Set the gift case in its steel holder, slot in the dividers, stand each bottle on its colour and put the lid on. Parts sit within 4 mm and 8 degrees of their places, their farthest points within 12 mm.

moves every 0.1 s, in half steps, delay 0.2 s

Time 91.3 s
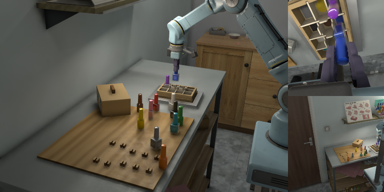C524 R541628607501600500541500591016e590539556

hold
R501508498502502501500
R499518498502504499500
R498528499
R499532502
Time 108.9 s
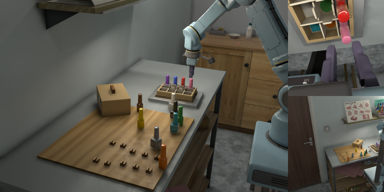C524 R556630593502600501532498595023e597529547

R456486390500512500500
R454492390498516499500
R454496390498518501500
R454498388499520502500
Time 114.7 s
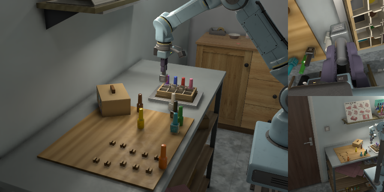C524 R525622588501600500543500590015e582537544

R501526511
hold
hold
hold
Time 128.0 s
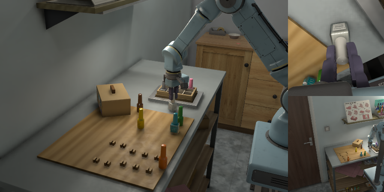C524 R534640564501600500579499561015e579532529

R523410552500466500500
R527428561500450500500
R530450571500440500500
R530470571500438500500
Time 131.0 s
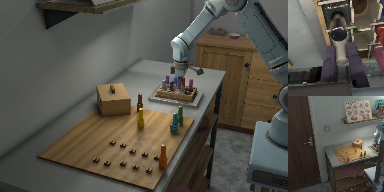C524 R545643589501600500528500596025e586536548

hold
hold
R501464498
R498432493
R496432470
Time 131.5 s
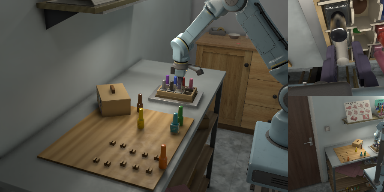C524 R545642588501600500528500596023e587535547

R491454443500500500505
R485470411498502499500
R481478387498504499500
R479486374500506500500
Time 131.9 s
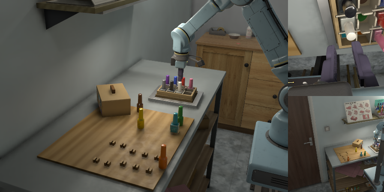C524 R543629577501600500529500596027e591527537

R479492374500506500500
R481496372500506500500
R481500372500506500500
R481502374500506500500
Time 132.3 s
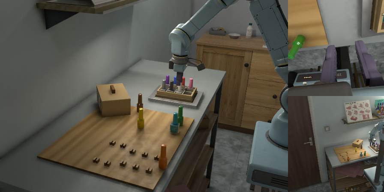C524 R539627553501600500532500595028e591522522

R478504376498506499500
R481510381498504499500
R484518394500504500500
R488524424
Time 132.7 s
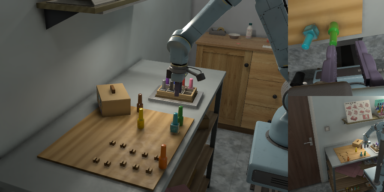C524 R535628526501600500537500593028e590520510

R492528452
R497518481
hold
R500500500
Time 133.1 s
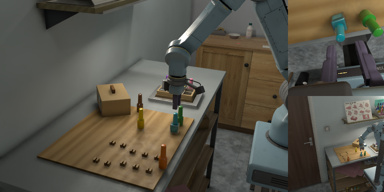C524 R533633512501600501538499593028e586522506

hold
R500502500
R499514502
R498528501
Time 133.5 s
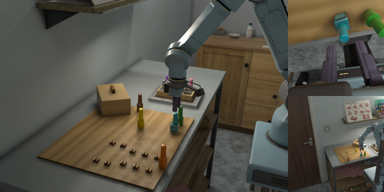C524 R533633512501600500538499593028e586522506

R499540504
R501546504
R503538505
R503522505
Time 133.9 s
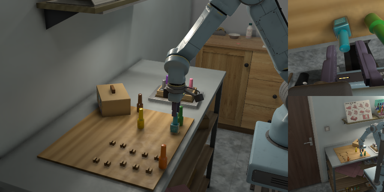C524 R533642512501600500538499593028e581525507

R501508502
hold
hold
R500500500500500500472
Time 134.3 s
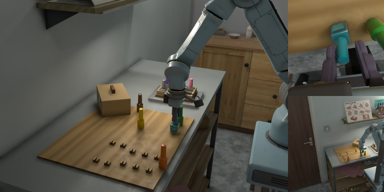C524 R533644513501600500538499593028e579527507

hold
hold
hold
hold
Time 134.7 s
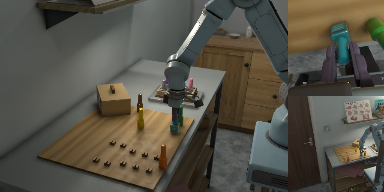C524 R533644513501600500538499593016e579527507

hold
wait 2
R500470500
R499438502
R502406507
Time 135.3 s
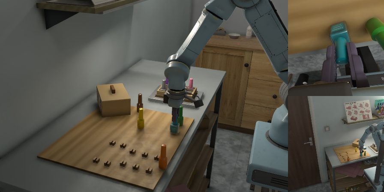C524 R533640513501600500538499593015e580525507

R505390520
R515398550
R523420581500502500500
R529452605500504500500
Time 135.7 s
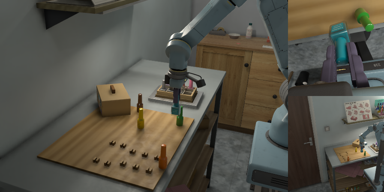C524 R535618520500600501538499593015e595517507

R534476617500504500500
R534486624500504500500
R535488622500504500500
R535490622500506500500
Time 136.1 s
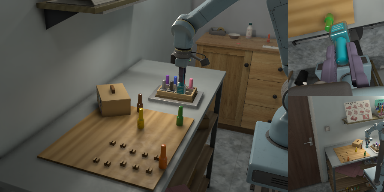C524 R542613545500600500541500591015e601516514

R535496622
R535510622500504500500
R535526615500504500500
R529550599
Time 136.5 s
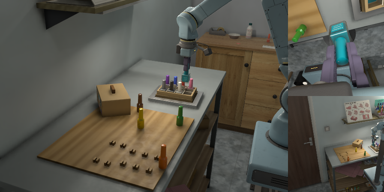C524 R550613571500600499544500590015e600518524

R521568576502502501500
R511566542
R504552516
R501528502
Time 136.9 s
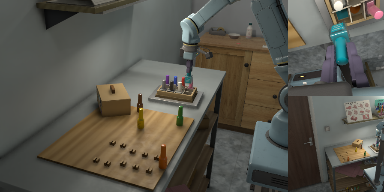C524 R554626585500600500545500589015e595525536

hold
hold
hold
hold
hold
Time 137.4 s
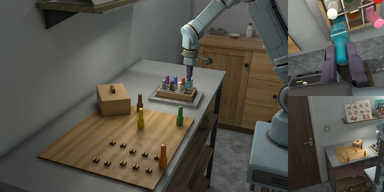C524 R554628585500600500545500589015e594526538

R498508499500498500500
R498518499501496498500
R500528500
R500532500
R500536500
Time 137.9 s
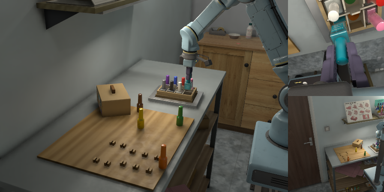C524 R553632585501600500543499590015e592527539

R500540500
R500536500
R500528500
R501520498
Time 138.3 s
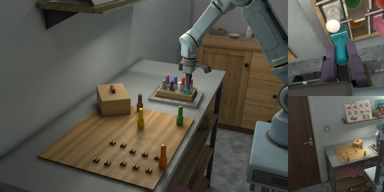C524 R553641585501600500543500590015e589531542

R500514500
hold
hold
R500500500500500500510
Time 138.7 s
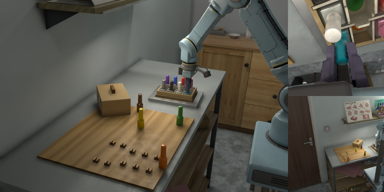C524 R553643585501600500543500590015e588532544

R500500500500500500507
hold
hold
hold
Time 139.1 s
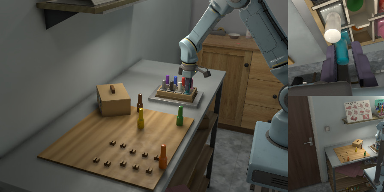C524 R553643585501600500543500590022e588532544

hold
R501466498
R497434495
R483430479500504500500
R464454459498508499505
R441470434498518499500
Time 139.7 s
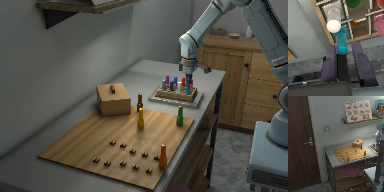C524 R553634584501600500544499590022e591528538

R429480418500530500500
R422488412502540501500
R424492413500544500500
R424496413500548500500
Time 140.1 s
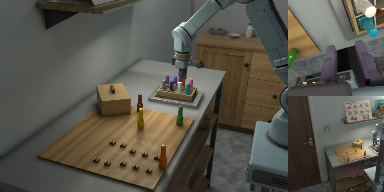C524 R538628567501600500562499579027e586526527

R424498415500550500500
R426500415500550500500
R426500415500550500500
R424504413499548502500
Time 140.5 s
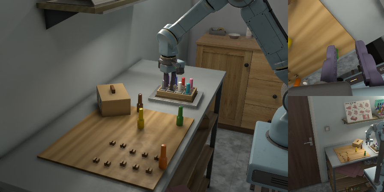C524 R522627549501600500586499551027e578528515

R424508413499542502500
R428512416500536500500
R432516423500528500500
R451524445500516500500
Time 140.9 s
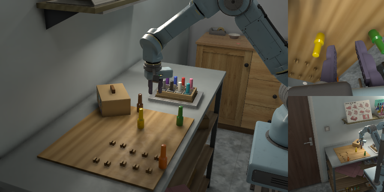C524 R508628533500600500597500524027e568534504

R470526467500508500500
R487518486
R497506495499500502500
hold
